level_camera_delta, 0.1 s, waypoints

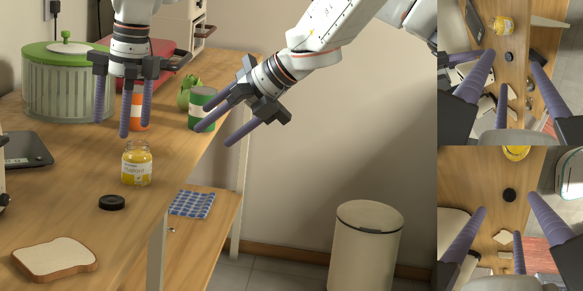R -144 414 1278, -5 100 -1, 76 5 64, 83. L 22 400 1268, -64 71 28, 75 66 3, 72. Camera 573, 3 33 94, 100 -8 0

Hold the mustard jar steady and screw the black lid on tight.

R491550485502480495500 L483560570480506508500
